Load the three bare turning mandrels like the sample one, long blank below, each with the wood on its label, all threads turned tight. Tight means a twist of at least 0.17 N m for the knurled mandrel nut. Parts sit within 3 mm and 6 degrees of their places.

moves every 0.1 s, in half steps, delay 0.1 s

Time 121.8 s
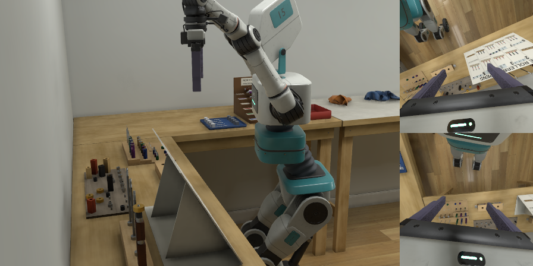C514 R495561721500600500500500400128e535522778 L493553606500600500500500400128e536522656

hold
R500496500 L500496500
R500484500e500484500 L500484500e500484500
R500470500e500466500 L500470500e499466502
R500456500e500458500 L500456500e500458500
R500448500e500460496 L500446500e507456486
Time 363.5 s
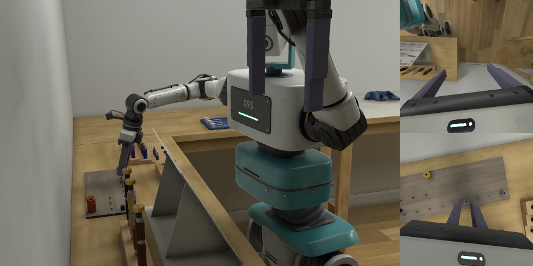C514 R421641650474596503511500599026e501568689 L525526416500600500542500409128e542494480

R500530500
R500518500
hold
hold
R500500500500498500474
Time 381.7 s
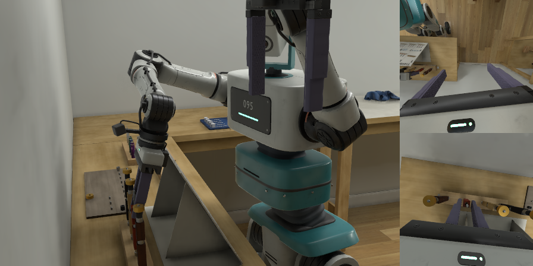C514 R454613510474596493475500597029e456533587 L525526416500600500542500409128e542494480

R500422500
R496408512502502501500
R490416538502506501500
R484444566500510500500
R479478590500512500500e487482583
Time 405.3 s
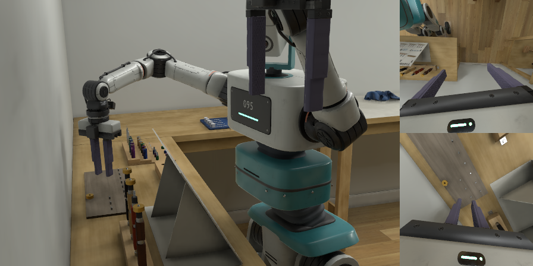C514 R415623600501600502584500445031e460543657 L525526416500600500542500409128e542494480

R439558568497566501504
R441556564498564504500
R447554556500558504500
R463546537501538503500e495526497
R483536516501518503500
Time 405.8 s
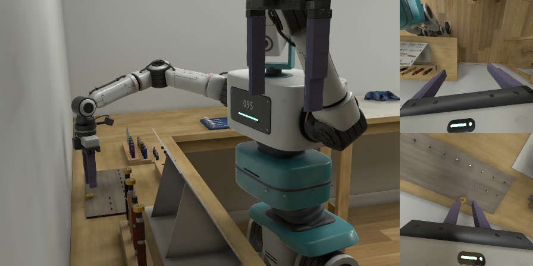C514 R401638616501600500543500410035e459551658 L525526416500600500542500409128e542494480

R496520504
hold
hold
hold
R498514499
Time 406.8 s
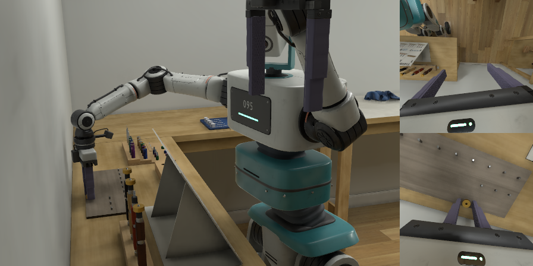C514 R400648617500600500541500409035e458555657 L525526416500600500542500409128e542494480

hold
hold
hold
R500496500
R500484500
R504466497500496500500
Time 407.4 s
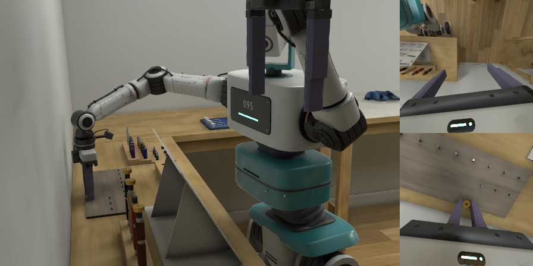C514 R400646617500600500541500409024e458555657 L525526416500600500542500409128e542494480

R514446485500478500500
R529432470500458500500
R544432457501440498500e511472510
R553440448501426498500e505474503
R556444443501420498500e504476500
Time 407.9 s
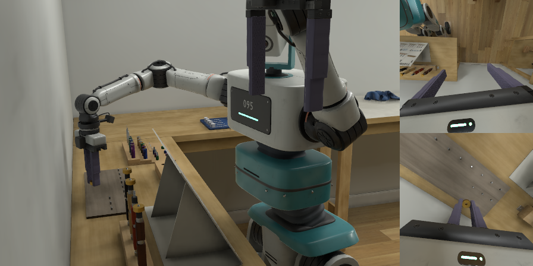C514 R408630608499600500576501435024e461549660 L525526416500600500542500409128e542494480

R554446442499420497500
R549444442499422497500
R546444440498422499500
R539444437500420500500
R535444435501420498500e485470463
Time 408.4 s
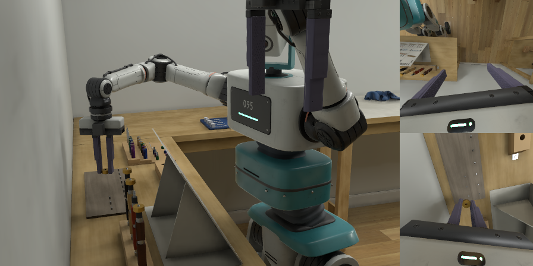C514 R421614592499600500600501505024e459544656 L525526416500600500542500409128e542494480

R527442433501420498500e484466456
R522440430500422500500e482470451
R518442429498422499500e482472446
R516446428498420499500e484474443
R518454424500420500500e484478438
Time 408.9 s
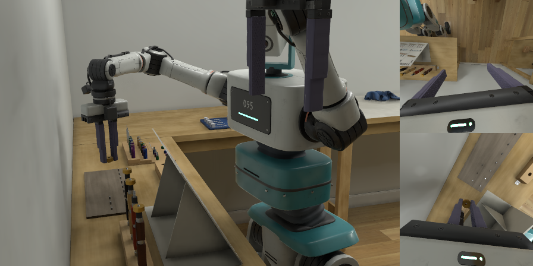C514 R428599572500600500569500572024e455535642 L525526416500600500542500409128e542494480

R524462422500420500500e485484436
R528474422500420500500e488486436
R532482420498420499500e490490435
R536490420498420499500e491496433
R541498420498422499500e492500431
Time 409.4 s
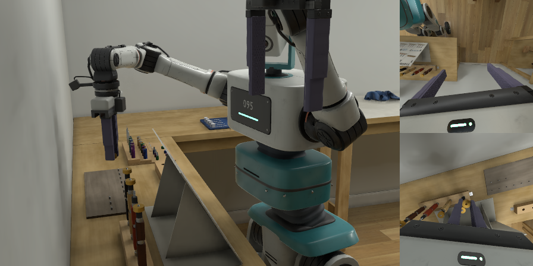C514 R436592551500600501500499600024e451532623 L525526416500600500542500409128e542494480

R544504417497422501500e494504428
R543508414497420501500e499506428
R544510417500420500500e503508423
R544508417500420500500e508508419
R544510417498422499500e512508423
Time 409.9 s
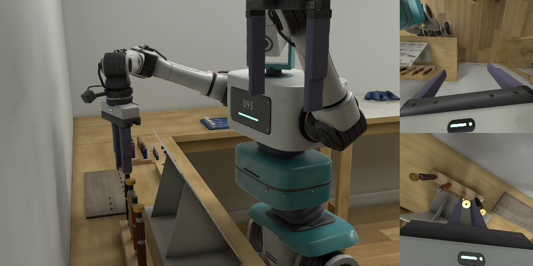C514 R447593530500600501437499578024e451533606 L525526416500600500542500409128e542494480

R542508421497426501500
R532506440497442501500
R522504462500462500500
R511502483498482499500
hold
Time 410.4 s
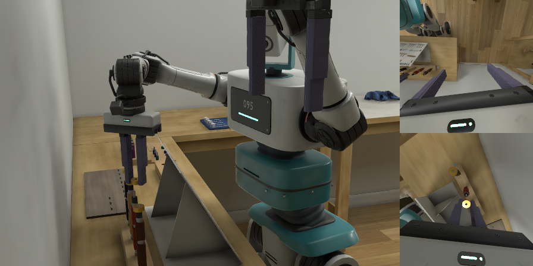C514 R456595514500600500406500534024e455536588 L525526415500600500542500409128e542494480

R500500500
hold
hold
R497502492
R494504486
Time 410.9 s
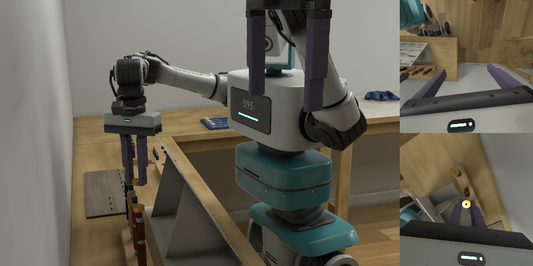C514 R455595513500600500406500534024e455536588 L525526416500600500542500409128e542494480

R493510483
R494512486
R496514491
R499516497
R500516500
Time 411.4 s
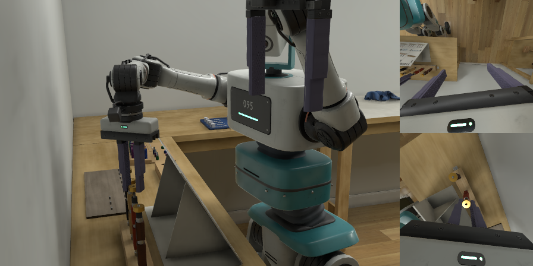C514 R454599510500600500406500534024e455538585 L525526416500600500542500409128e542494480

R500516500500506500500
R500510500500544500500e502494496
R498502499500584500500e504486500
R498502499500602500500
R498502499500606500500
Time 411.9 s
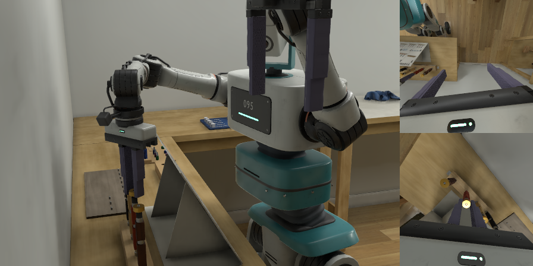C514 R454601510500600500436500576024e456537585 L525526416500600500542500409128e542494480

R498502499500606500500e505486498
R500502500500606500500
R500502500500606500500e505484498
R500502500500606500500
R500502500500606500500e507482499
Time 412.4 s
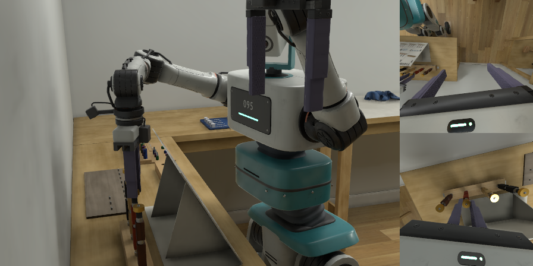C514 R454601510500600500530500595024e457533585 L525526416500600500542500409128e542494480

R500502500500606500500
R500502500500606500500
R500502500500604500500e509484496
R500502500500604500500
R498502499500606500500e512480495
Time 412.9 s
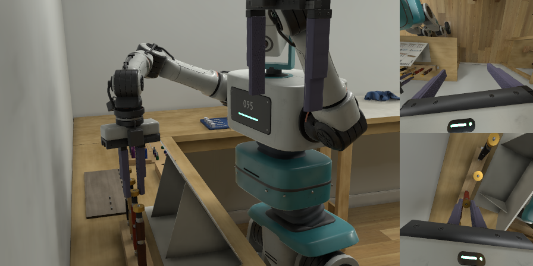C514 R454601510500600500596500527024e459529585 L525526416500600500542500409128e542494480

R498502499500606500500
R498502499500606500500e512482495
R498502499500606500500
R498502499500606500500e513480496
R498502499500606500500
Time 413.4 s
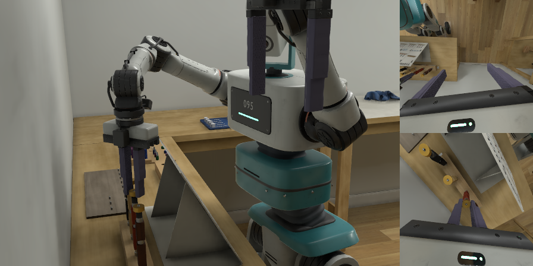C514 R454601510500600500575500434024e462523584 L525526416500600500542500409128e542494480

R498502499500606500500e516480495
R498502499500606500500
R498502499500606500500e519480494
R498502499500606500500e508490497
R498502499500606500500
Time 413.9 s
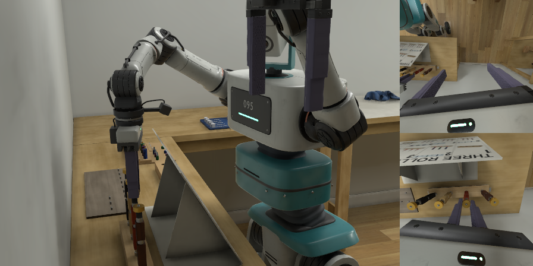C514 R454601510500600500485500401024e466519582 L525526416500600500542500409128e542494480

R498502499499604502500e499500502
R498502499499604502500
R498502499500606500500e500500500
R498502499500600500510
R498502499500562500500
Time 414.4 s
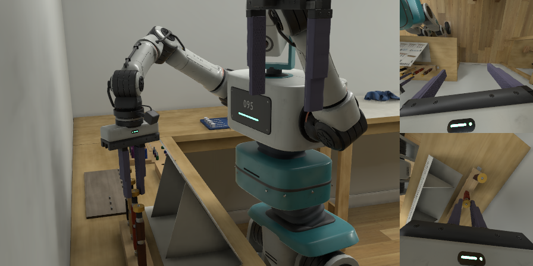C514 R454601510500600500410500457024e467518582 L525526416500600500542500409128e542494480

hold
hold
R500502500500500500500
hold
R502498501500492500500
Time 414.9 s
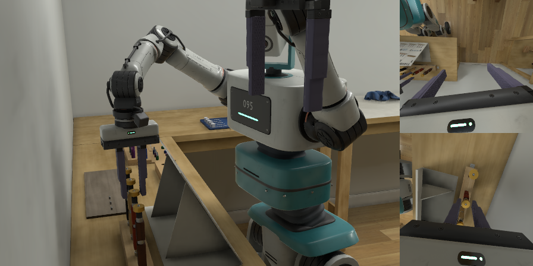C514 R454601510500600500406500466034e467518582 L525526416500600500542500409128e542494480

R500498500500454500500
R500500500500414500500
R500502500500396500500e483520507
R500500500500394500500
R500500500500394500500e487518504
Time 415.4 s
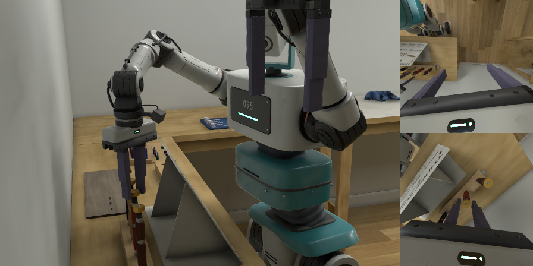C514 R454601510500600500453500412034e463522584 L525526416500600500542500409128e542494480

R500500500500394500500
R500500500500392500500
R500500500500392500500e488518501
R500500500500394500500
R500500500500394500500
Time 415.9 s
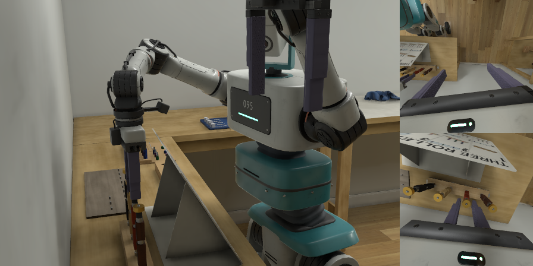C514 R454601510500600500541500409034e460527585 L525526416500600500542500409128e542494480

R500502500500392500500e492516498
R500500500502392501500
R501500498502392501500
R500502500500394500500e493516501
R500500500500394500500
